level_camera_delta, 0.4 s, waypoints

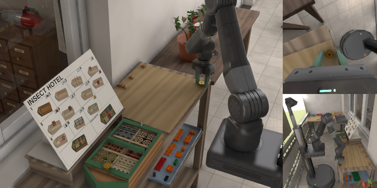R 307 1132 1695, 0 100 0, 72 0 -70, 44. Base. Camera 1995, 0 58 82, 100 0 0

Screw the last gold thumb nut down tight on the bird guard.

R499499501500500500456 B500500500
